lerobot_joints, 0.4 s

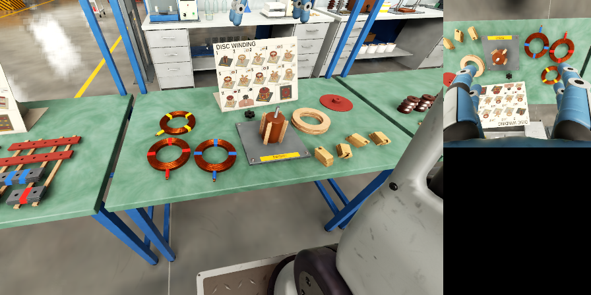R joints 1 6 83 0 91 -91, 748 -6 1291, 0 0 -100, 0 100 0, 126, tips 18 -74 147, 18 74 147, -18 74 147, -18 -74 147. Torso joints 402. Base. Camera 294 176 1374, 68 -12 -72, -17 -99 0
{"j1.pos": 0.8, "j2.pos": 6.5, "j3.pos": 83.0, "j4.pos": 0.0, "j5.pos": 90.6, "j6.pos": -90.8, "grip.pos": 100, "thumb_x.pos": 18.4, "thumb_y.pos": -73.8, "thumb_z.pos": 146.7, "index_x.pos": 18.4, "index_y.pos": 73.7, "index_z.pos": 146.7, "middle_x.pos": -18.4, "middle_y.pos": 73.7, "middle_z.pos": 146.7, "ring_x.pos": -18.4, "ring_y.pos": -73.7, "ring_z.pos": 146.7, "t1.pos": 401.6, "forward.pos": 0.0, "left.pos": 0.0, "turn_left.pos": 0.0}

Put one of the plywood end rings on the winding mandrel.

{"j1.pos": 3.3, "j2.pos": 7.5, "j3.pos": 85.4, "j4.pos": 0.0, "j5.pos": 87.2, "j6.pos": -91.3, "grip.pos": 100, "thumb_x.pos": 18.4, "thumb_y.pos": -73.8, "thumb_z.pos": 146.7, "index_x.pos": 18.4, "index_y.pos": 73.6, "index_z.pos": 146.7, "middle_x.pos": -18.4, "middle_y.pos": 73.6, "middle_z.pos": 146.7, "ring_x.pos": -18.4, "ring_y.pos": -73.6, "ring_z.pos": 146.7, "t1.pos": 401.6, "forward.pos": 0.0, "left.pos": 0.0, "turn_left.pos": 0.0}
